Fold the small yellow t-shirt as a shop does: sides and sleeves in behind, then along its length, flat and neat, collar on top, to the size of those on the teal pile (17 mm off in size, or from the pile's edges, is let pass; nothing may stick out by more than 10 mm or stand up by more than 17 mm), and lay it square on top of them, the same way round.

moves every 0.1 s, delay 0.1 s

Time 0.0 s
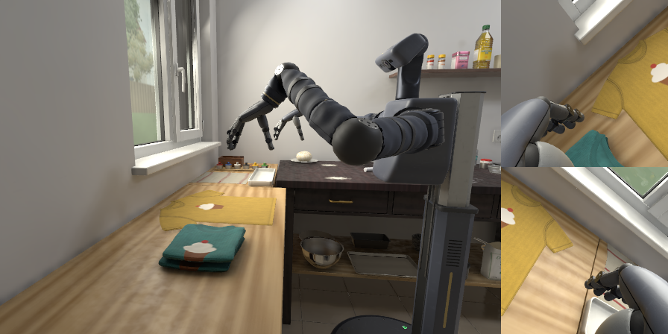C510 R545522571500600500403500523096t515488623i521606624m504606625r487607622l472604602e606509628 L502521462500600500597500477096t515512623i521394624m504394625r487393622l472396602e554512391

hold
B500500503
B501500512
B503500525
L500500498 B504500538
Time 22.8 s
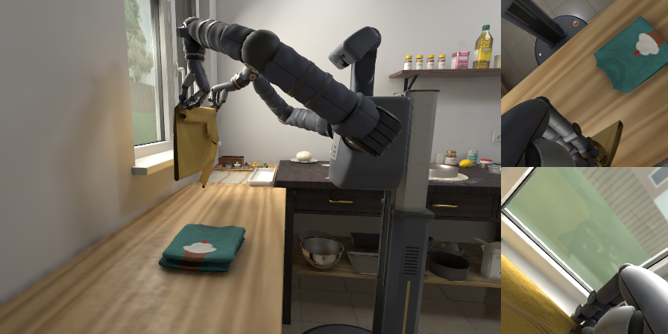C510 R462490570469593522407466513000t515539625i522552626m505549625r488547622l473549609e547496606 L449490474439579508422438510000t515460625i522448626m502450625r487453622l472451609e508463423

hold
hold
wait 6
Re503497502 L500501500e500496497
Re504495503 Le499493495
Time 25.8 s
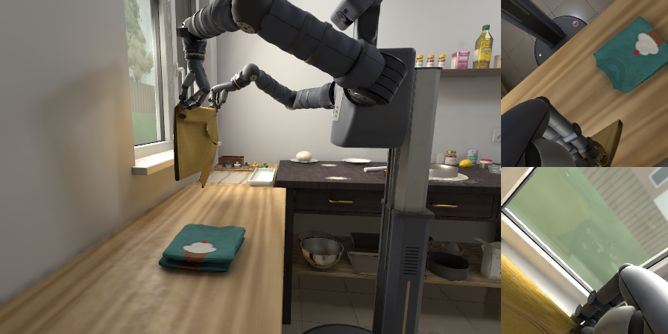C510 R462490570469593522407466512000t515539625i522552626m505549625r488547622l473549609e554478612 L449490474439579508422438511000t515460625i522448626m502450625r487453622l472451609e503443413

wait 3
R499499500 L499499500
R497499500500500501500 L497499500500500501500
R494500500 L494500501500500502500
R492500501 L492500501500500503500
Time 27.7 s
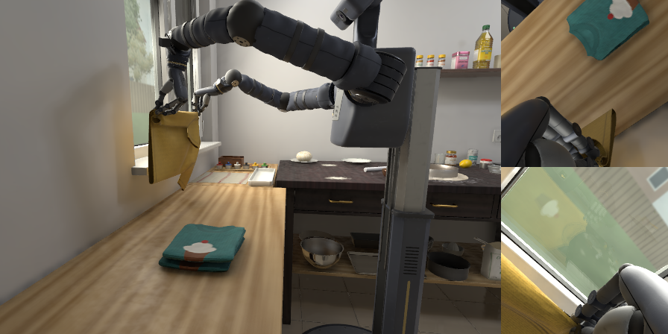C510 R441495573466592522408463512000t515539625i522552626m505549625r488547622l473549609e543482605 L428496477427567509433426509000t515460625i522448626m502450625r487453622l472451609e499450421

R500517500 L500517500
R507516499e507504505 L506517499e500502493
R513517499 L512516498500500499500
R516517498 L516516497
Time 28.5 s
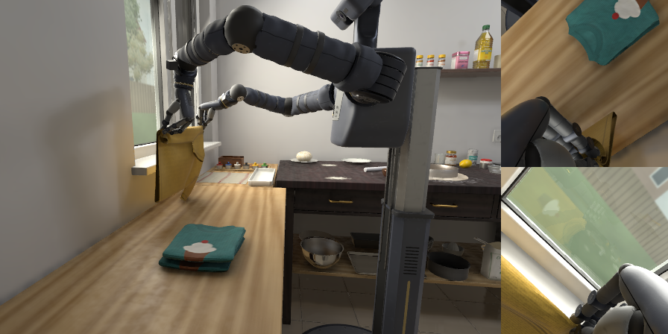C510 R449511572466591522408463512000t515539625i522552626m505549625r488547622l473549609e551488609 L436511476428569509432428509000t515460625i522448626m502450625r487453622l472451609e499454414

R521520497 L520519497500500497500
R522520497 L521519497500500497500
R521520497 L522520497499500497500e501503492
R521520497 L521520497499500497500e501502493
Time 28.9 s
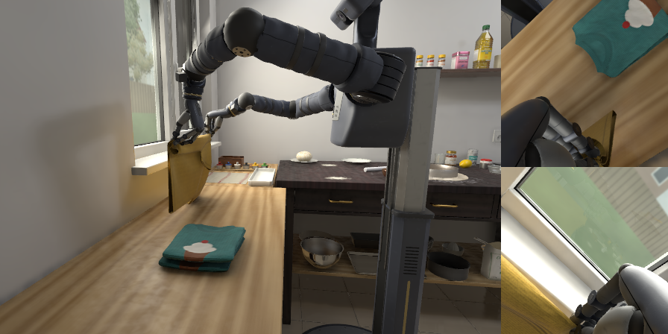C510 R458520570466591522408462512000t515539625i522552626m505549625r488547622l473549609e557491612 L445520474431572509429431510000t515460625i522448626m502450625r487453622l472451609e499456409

R521520498 L520520497500500497500e501504492
R521520498 L520520498500500497500
R520520498 L520520497500500497500
R520520497 L520520497500500497500
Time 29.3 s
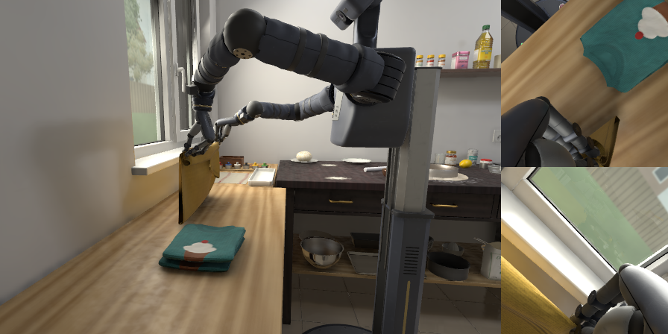C510 R467529569466591522408463512000t515539625i522552626m505549625r488547622l473549609e564494614 L454529473434575509426434510000t515460625i522448626m502450625r487453622l472451609e499459406

R520521497e512502504 L519520497500500497500
R520521497e511501504 L519520498499500497500
R520520498 L520520497499500497500
R520520498 L520520497500500497500
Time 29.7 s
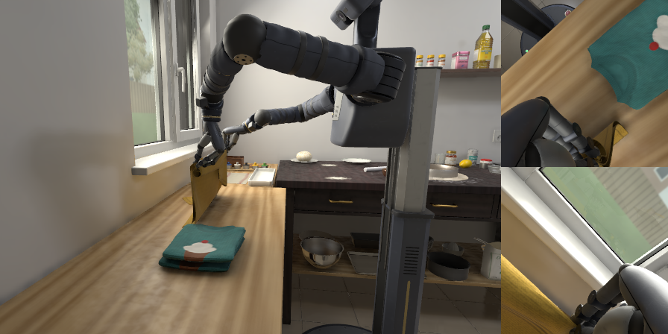C510 R475538568466591522408462512000t515539625i522552626m505549625r488547622l473549609e569495616 L462538472438578508423437511000t515460625i522448626m502450625r487453622l472451609e499462405

R518519498 L518518497500500498500
R516517497 L516516498500500498500e499505500
R514515498 L513514498500500498500e499504501
R512513499 L511512499e500502499
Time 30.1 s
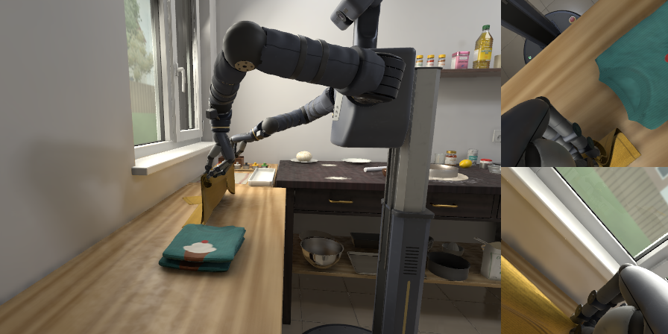C510 R483545567466591522408462512000t515539625i522552626m505549625r488547622l473549609e573497616 L470545471440580508421440510000t515460625i522448626m502450625r487453622l472451609e499465403

R509510499 L510510499500500499500e500503499
R507507499 L508507499500500499500
R505504499 L505505499
R503503499 L503503499500500499500
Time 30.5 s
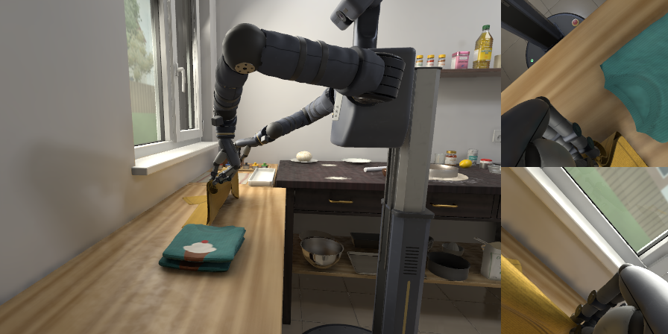C510 R486549567466591522408463512000t515539625i522552626m505549625r488547622l473549609e574498616 L474550471441581508420441510000t515460625i522448626m502450625r487453622l472451609e499466403

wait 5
R501500500
hold
hold
R502500500 L502500500
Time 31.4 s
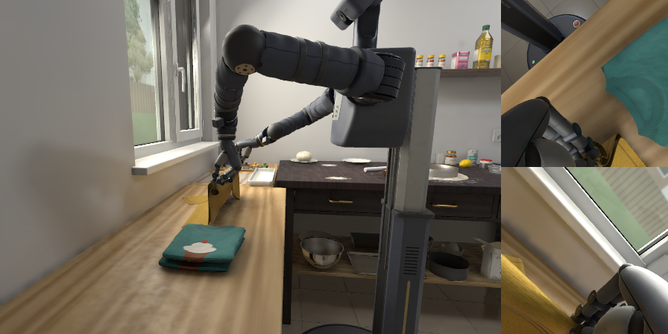C510 R487550566466591522408463512000t515539625i522552626m505549625r488547622l473549609e574498616 L474550471442581508420441510000t515460625i522448626m502450625r487453622l472451609e499466403

R505500500 L505500499
R510500499 L510500498499500499500
R514501498 L514501498499500498500
R518503498 L517503498500500498500
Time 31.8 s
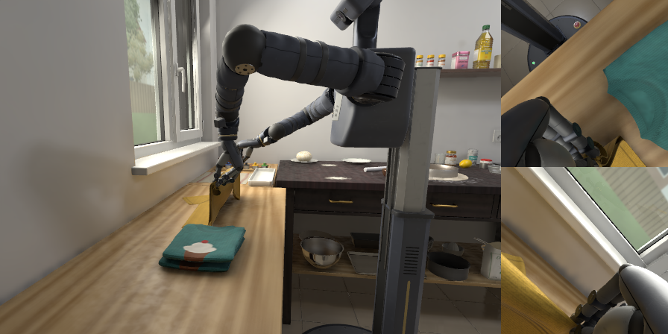C510 R490550566466591522408463512000t515539625i522552626m505549625r488547622l473549609e576497617 L477550470443582507419442511000t515460625i522448626m502450625r487453622l472451609e499466403

R520505498 L519505497500500498500
R520506497 L520506497
R519508497 L520508497500500499500
R518512498 L519512498500500499500
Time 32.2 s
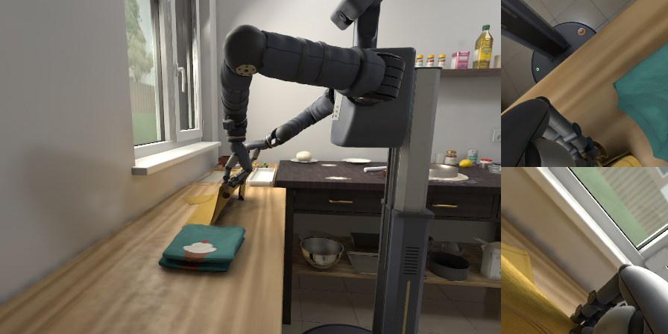C510 R498552565466591522408463512000t515539625i522552626m505549625r488547622l473549609e581497618 L485553469444583507418444511000t515460625i522448626m502450625r487453622l472451609e499468401

R518515498 L517514498500500499500
R518516498 L517515498500500499500e499506501
R517516498 L517516498500500498500e499506501
R516516498 L516516498e499507502
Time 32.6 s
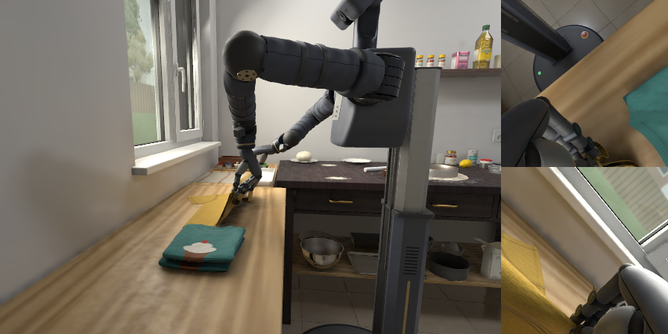C510 R506559564466591522408463512000t515539625i522552626m505549625r488547622l473549609e584499618 L493559468446584507417445511000t515460625i522448626m502450625r487453622l472451609e499471401

R515515498e503503499 L516515498
R514513498e502500499 L513513498500500499500
R511510499 L511511498
R508508499 L508508498
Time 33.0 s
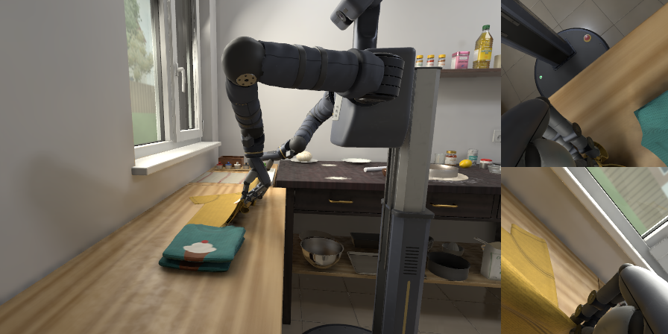C510 R512565563466591522408463512000t515539625i522552626m505549625r488547622l473549609e585500617 L499565467447584507416447511000t515460625i522448626m502450625r487453622l472451609e498473402

R504505499 L504504499
L502502500
hold
hold
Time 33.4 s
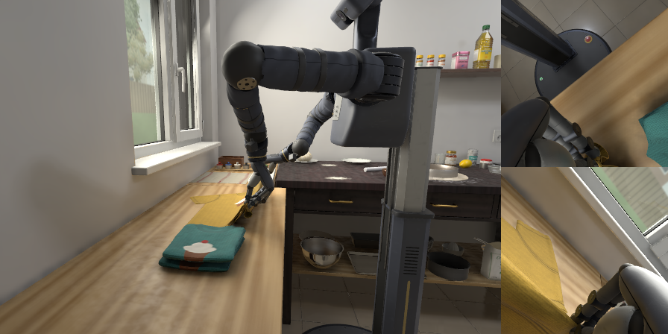C510 R514567563466591522408463512000t515539625i522552626m505549625r488547622l473549609e585501617 L501567467447585507416447511000t515460625i522448626m502450625r487453622l472451609e498474403

hold
hold
R501500500
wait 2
R501502500 L501502500
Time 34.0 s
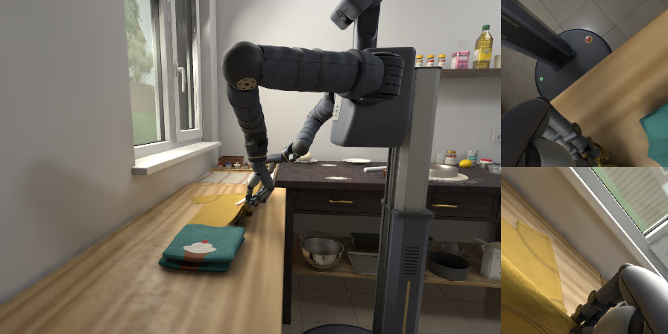C510 R514567563466591522408463512000t515539625i522552626m505549625r488547622l473549609e585501617 L501567467447585507416447511000t515460625i522448626m502450625r487453622l472451609e498474403

R502504500 L502505499
R503508499 L503508499499500499500
R505511499 L505511499
R507514499 L507514499500500499500
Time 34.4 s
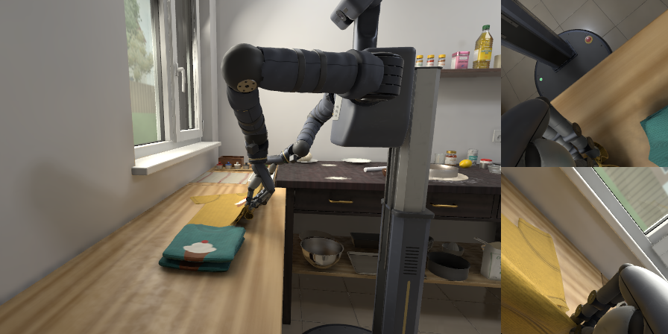C510 R515569563466591522408463512000t515539625i522552626m505549625r488547622l473549609e585502617 L502569467448585506416447511000t515460625i522448626m502450625r487453622l472451609e498476403

R509516499 L509515499
R510514499 L510514499500500499500
R511513499 L511513499
R511511499 L511511498500500499500
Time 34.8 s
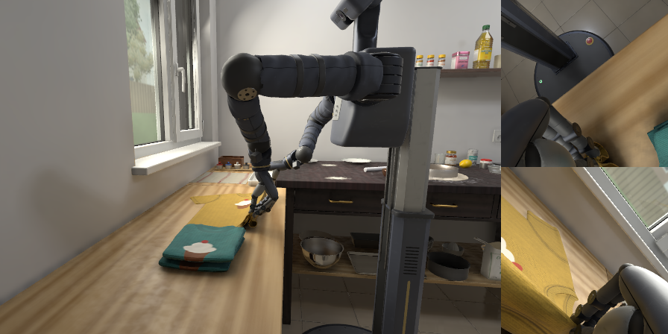C510 R519576562466591522408463512000t515539625i522552626m505549625r488547622l473549609e586505616 L506576466449586506415448511000t515460625i522448626m502450625r487453622l472451609e498481404

R512510499 L512510498500500498500
R513509498 L512508498
R513508498 L513507498
R513506498 L514507498
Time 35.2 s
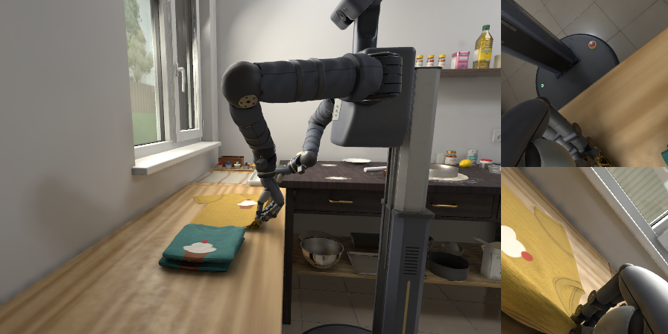C510 R524580562466591522408463512000t515539625i522552626m505549625r488547622l473549609e588507615 L511580466450587506414450511000t515460625i522448626m502450625r487453622l472451609e498484405

R513505498 L513506498
R512504498 L512504499
R510504499 L510503499
R507502500 L507502499
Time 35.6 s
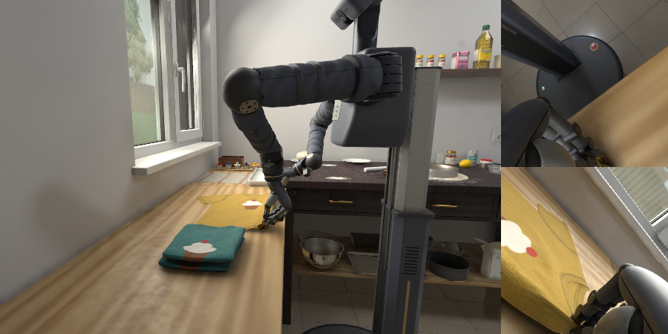C510 R529582561466591522408463512000t515539625i522552626m505549625r488547622l473549609e589508615 L516582465450587506414450511000t515460625i522448626m502450625r487453622l472451609e498487405

R504501500 L504501499
hold
hold
R500500500
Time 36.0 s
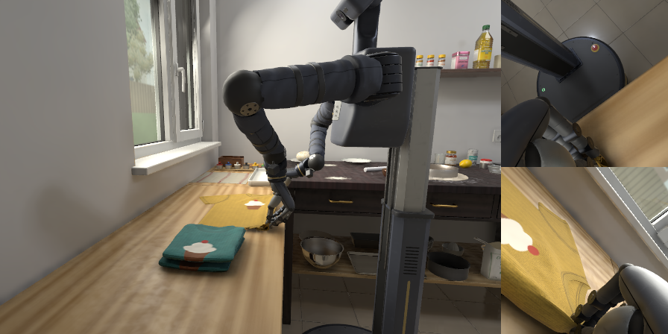C510 R530583561466591522408463512000t515539625i522552626m505549625r488547622l473549609e590508615 L518583465450587506414450511000t515460625i522448626m502450625r487453622l472451609e498487405

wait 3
Rt505538479i497477489m499492495r500501500 Lt505461479i496523489m503510495l500499500
Rt503524489i498489495m499501499r499508501l498507501 Lt503476489i498511495m502501498r499492501l499493501
Rt500496498i499509500m499512500r498524503l497517502 Lt501503498i499489501m501486501r499479502l498481502
Rt500478500i500522499m500524502r499529501l499524501 Lt500521500i500479500m501478500r498473500l500475500
Rt500474501i500522499m500521501r500520499 Lt501527500i499479499m502483499r500480499
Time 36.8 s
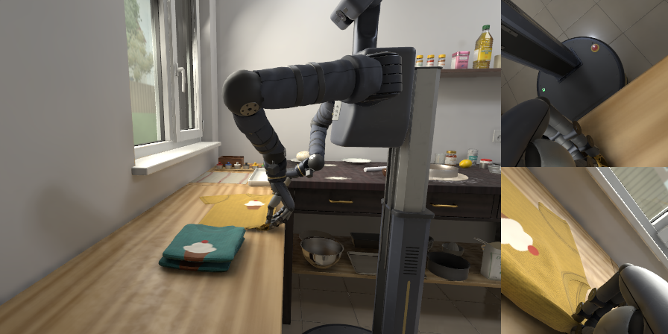C510 R530583561466591522408463512002t515540623i521557626m504556624r486562624l470561611e590508615 L518583465450587506414450511003t515460623i522442627m503441626r486439623l470439611e498487405

Rt500479501i500517499m500516501r502509497 Lt500522500i499484498m502486499r502489499
Rt500493500i500506500m500507500l502507498 Lt500508500i499493499m501493500l501494499
Ri500501500 Lt500501500r501498500
Lt500499500
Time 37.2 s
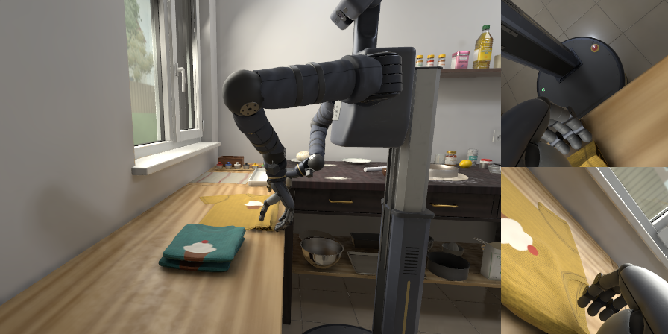C510 R530582561466591522408463512045t515517625i521577625m504576626r488576622l472577610e590508615 L518583465450587506414450511045t515484624i521425625m504424625r488424622l472423609e498487405

Rt500501500l500501500 Lt500499500i500497500
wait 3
R501499500 L501500500i500497501
R502498500 L502499500
R502498499 L502498500
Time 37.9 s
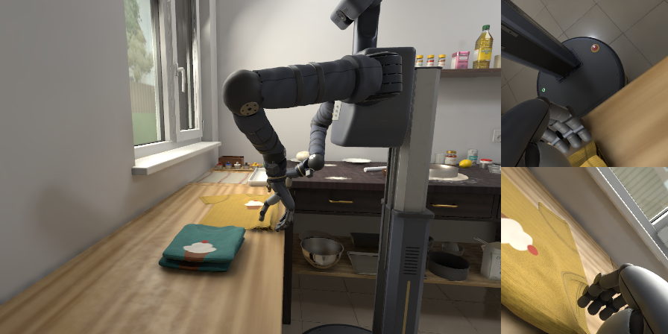C510 R531582561466591522408463512044t515517625i521576625m504577626r488576621l472579609e590507615 L518582465450587506414450511044t515483624i521424625m504423625r488423622l472421609e498487405

R502498499 L502498500
hold
R502499500 L501499499i500501500
R502499500 L502499499i500502499
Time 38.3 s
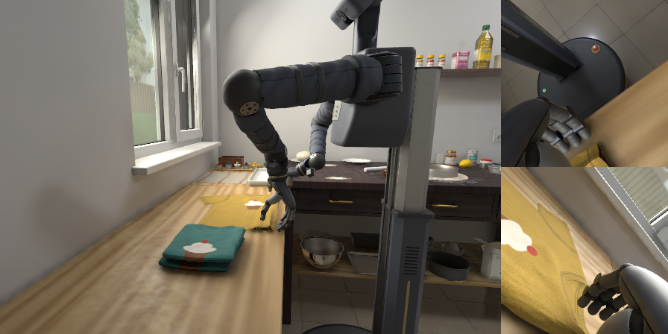C510 R531582561466591522408463512044t515517625i521576625m504577626r488576621l472579609e590507615 L519582465450587506414450511045t515483624i521422626m504423625r488423622l472421609e498487405

R503498500 L504498499
R504497500499499499500 L505497500i500501500
R505497500 L505495500500499500500
R505496501499500499500 L505494499
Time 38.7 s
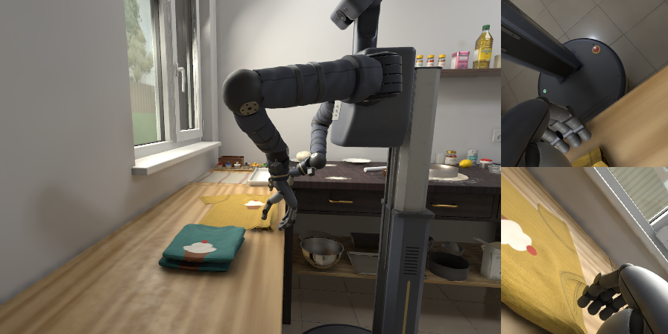C510 R533581561466592521408463512044t515517625i521576625m504577626r488576621l472579609e591506616 L520581465450587506414450511045t515483624i521424625m504423625r488423622l472421609e498487405

R505495501498500498500 L506494499500498500500
R504493501498499498500 L506492499500497500500
R502492502498499497500 L505491499500496500500
R501492504497499497500 L503490500500496500500
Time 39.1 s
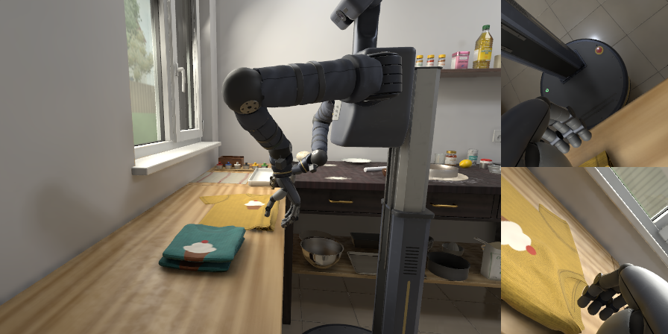C510 R535578561469593518407466512044t515517625i521576625m504577626r488576621l472579609e593501617 L522578464450586505414450508044t515483624i521424626m504423625r488423622l472421609e498486404

R500492504497499496500 L501489501500496499500
R497492506497498494500 L498487501500494498500
R494492508496496492500 L496485501500492498500
R491491510495495490500 L495484502500489497500
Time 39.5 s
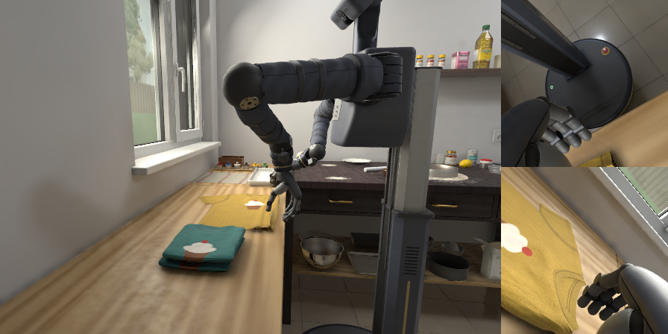C510 R534575563476596513404474511044t515517625i521576625m504577626r488576621l472579609e596492620 L523572464451587501413451501044t515483624i521424626m504423625r488423622l472421609e499483402

R489490512494494488500 L494483503500487495500
R487490513494494488500 L491483504501486494500
R485490513495494488500 L490483504501486493500
R484490513495493488500 L490483503502485493500
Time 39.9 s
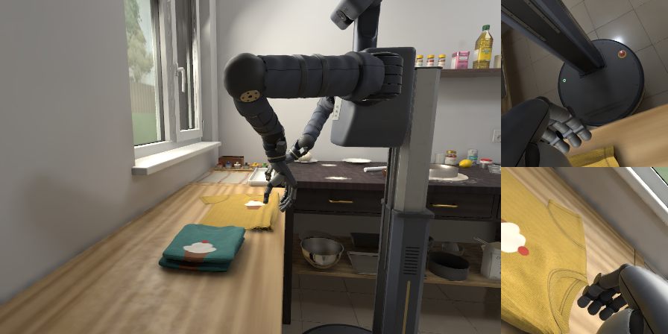C510 R530571568492600504400492504044t515517625i521576625m504577626r488576621l472579609e599481621 L520565465459591493411458483044t515483624i521424626m504423625r488423622l472421609e500479398

R484489511495493489500 L489484503502484494500e504492488
R484489509497494491500 L489485503502484494500e504493489
R485489507498495493500 L490487503502485495500e504496489
R486490504498496496500 L490489503502485495500e504498489
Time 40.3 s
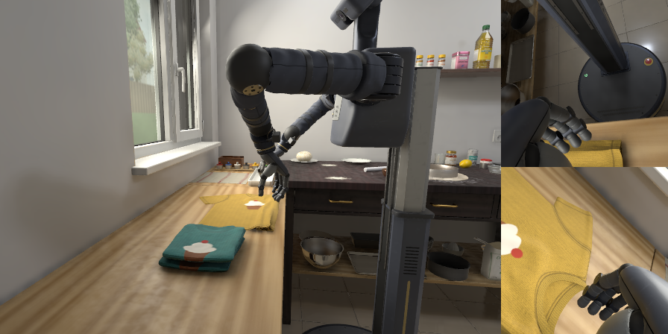C510 R523567572506600498400506494044t515517625i521576625m504577626r488577621l472579609e599479621 L516558467470595487414468462044t515483624i521424626m504423625r488423622l472421609e502477393

R487490502499497499500 L490490502502485495500e504499489
R488489501500497500500e498502500 L489490503503485496500e505498489
R488489501500497500500 L489490503503485497500
R489490501500497499500 L489490502503485497500
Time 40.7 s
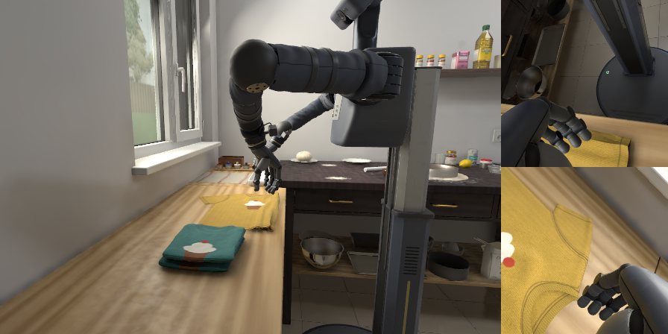C510 R518562573509600497401508489044t515517625i521576625m504577626r488577621l472579609e598480621 L512554468480597485422475442044t515483624i521424626m504423625r488423622l472421609e504476389

R488489501501497500500 L489491502504485496500
R487489500501497500500 L488492502504485496500
R487489500500498500500 L488492502503485497500
R487489499500498500500 L487492502503484498500
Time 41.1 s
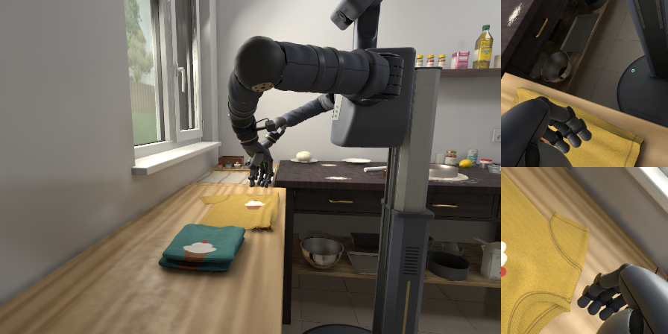C510 R512557574509600498402509485044t515517625i521576625m504577626r488577621l472579609e595482621 L507550469489598486437482425044t515483624i521424626m504423625r488423622l472421609e506476384

R487488499500498500500 L487492503504484498500
R487488499500498500500e495502501 L487492503505484498500e506497491
R487488498501498500500e491502501 L487493502504484498500
R487489496501498500500 L486494502504483498500
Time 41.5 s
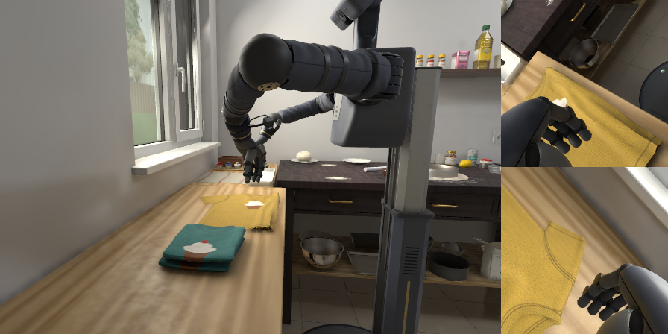C510 R507552573509600498402509482044t515517625i521576625m504577626r488577621l472579609e591483621 L501547470495599490456489411044t515483624i521424626m504423625r488423622l472421609e509475380

R486488496501498501500 L486495502505484498500
R487489496501498500500 L487495502504485499500
R489489496501499500500 L489497502503486500500
R491491496501499500500 L490497502503488500500
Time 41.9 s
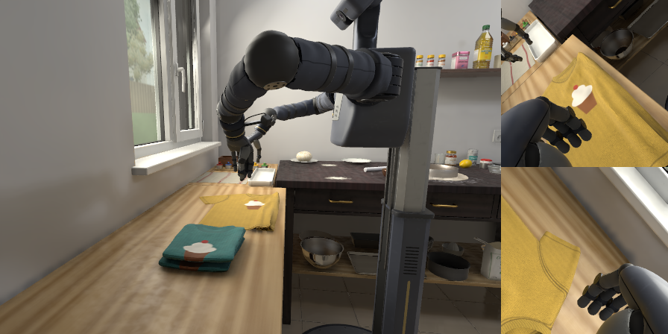C510 R501547572509600500403509479044t515517625i521576625m504577626r488577621l472579609e586485620 L496545471499600495478495403044t515483624i521424626m504423625r488423622l472421609e511476377

R492492496 L491498501503490500500e503498497
R493494496 L493499501502492500500e502496497
R495496497501500501500 L495499501502494500500
R497497499 L497499501501496500500
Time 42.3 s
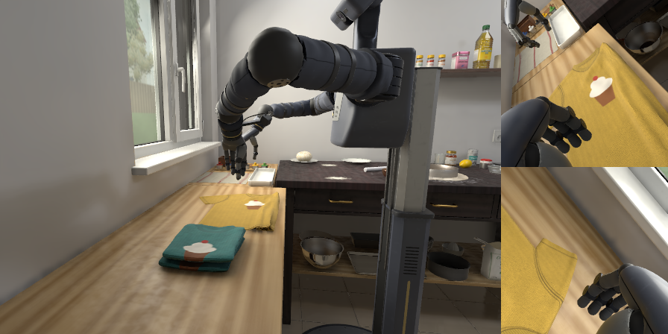C510 R498544570509600501403509479044t515517625i521576625m504577626r488577621l472579609e583486620 L492544472500600499492499400044t515483624i521424626m504423625r488423622l472421609e512475376

R499498499 L498500500501497500500
R499499499
L500500500500500500500
R500500500
